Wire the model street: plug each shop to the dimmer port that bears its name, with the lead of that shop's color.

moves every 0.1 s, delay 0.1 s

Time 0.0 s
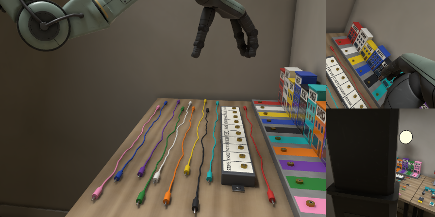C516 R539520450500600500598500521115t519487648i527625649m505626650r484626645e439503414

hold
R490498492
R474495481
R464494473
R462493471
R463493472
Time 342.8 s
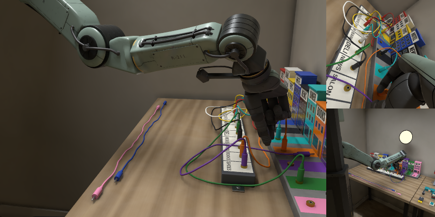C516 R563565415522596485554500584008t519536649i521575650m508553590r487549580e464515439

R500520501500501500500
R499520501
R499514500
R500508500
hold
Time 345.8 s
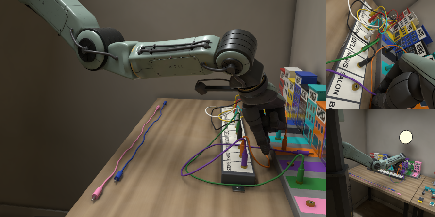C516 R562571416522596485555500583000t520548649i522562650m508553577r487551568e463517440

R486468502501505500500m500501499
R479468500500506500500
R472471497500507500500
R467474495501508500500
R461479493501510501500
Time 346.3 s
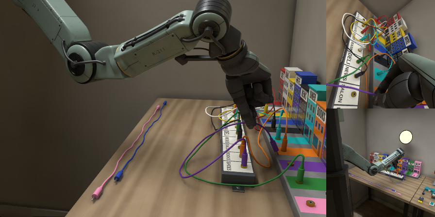C516 R550555416522596483564499577000t520548649i522562650m508554575r487551568e455526442

R454485491500511501500
R447491489500511501500
R443497488501512501500
R441503487501513501500
R441509488501513502500
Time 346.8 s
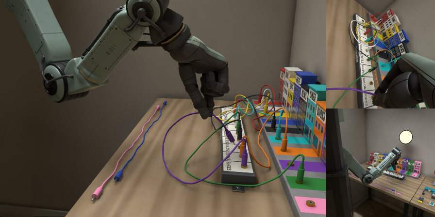C516 R522549411518596479579499561000t520548649i522562650m508554575r487551568e438538445

R443517489501513502500
R447526490500513501500
R454536495500512501500
R463544502500511501500
R474543509500509501500
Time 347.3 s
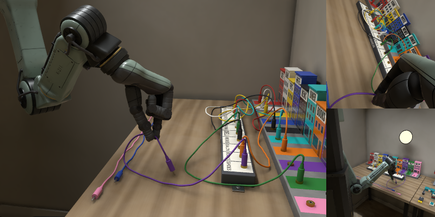C516 R493562407512597477591499541000t520548649i522562650m508554575r487551568e415550456

R483536514500505501500
R489526514500502501500
R493519512
R496511508
R499504503
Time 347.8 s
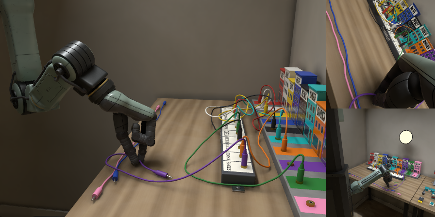C516 R486578413509597476594499534000t520548649i522562650m508554575r487551568e402555471

hold
R500503501
hold
hold
Rt501513495i502488496m500500501
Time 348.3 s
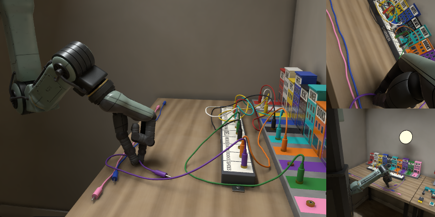C516 R486578413510597476594499534000t520548649i522562650m508554575r487551568e402555472

Rt500503498i500498499m500499506r500498505
Rt500492499i499510500m500498512r500499506
Rt500489500i498514500m500500509r500497509
Rt500489500i498516500m500500507r500498508
Rt500491500i498514500r500499506
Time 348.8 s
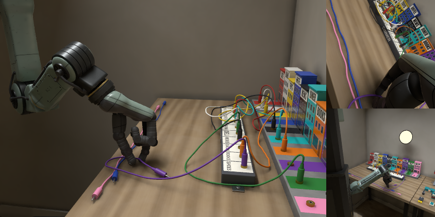C516 R486578414510597476594499534001t519541648i522569649m508553586r487549576e402555472

Rt501493500i499511500
Rt501494500m500500501
Rt501506499i500498500r500500499
Rt503522494i503481495m500500498r500500497
R500499500t505539485i506464486m500500496r500500496
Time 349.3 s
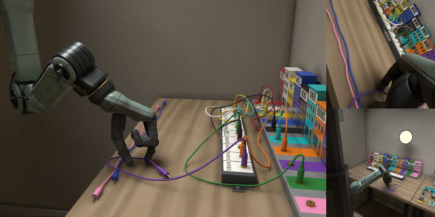C516 R486578414509597476594499534009t519538647i521579649m508553589r487548579e402555472

R500493500t507544477i509457477r500500496
R500483500t504530484i505471485m500500496r500500497
R500474500t503521490i503479490m500500496r500500497
R500477500t502515494i502484494m500500496r500500497
R500489499t502510497i502488496m500500496r500501497
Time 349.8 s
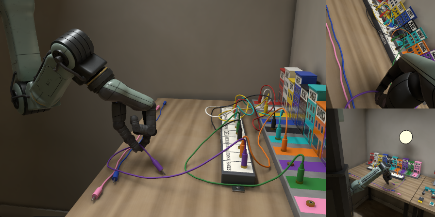C516 R486570414509597476594499534000t520554644i523566646m508553582r487549574e403555470

R500498500t502504500i501494499m500500496r500501497
Rt501498502i500500501r500501497
Rt500493503i499505502m500500497r500501497
Rt500495502m500501497
Ri499503501m500500501r500501501
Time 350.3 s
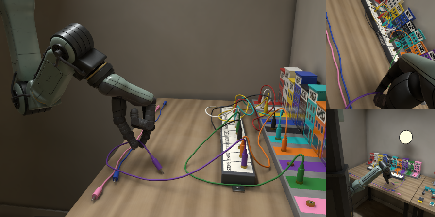C516 R486569414509597476594499534000t520549647i522569649m508553577r487550569e404555468

Rm500499504r500500503
Rt500499500i499501500m500499506r500499504
Rt500491501i499504501m499500511r500497509
Rt500489501i499505501r500498508
hold
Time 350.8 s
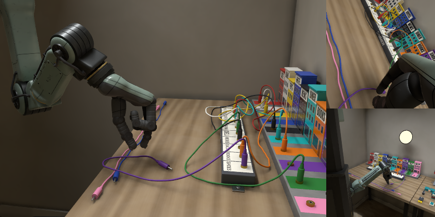C516 R486569414509597476594499534001t519543648i521573650m508552586r487548576e404555468

Rm500500502
hold
R502495500498500499500
R506487500495498497500
R508488500491496494500
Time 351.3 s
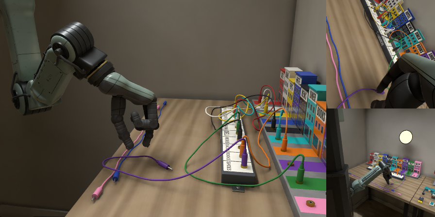C516 R487567414510596474594499535009t519536648i521576650m508552590r487548579e405555468

R508496501487494491500
R506502502484493489500
R505504502483492488500
R505505501483492488500
R506505500483492488500
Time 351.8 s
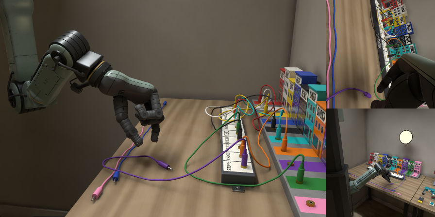C516 R491565413531582452588494547009t519536648i521576650m508552590r487548579e397556477

R506506501483492488500
R506506501484492488500
R508509500486493490500
R512515498489495492500
R512514498494497495500
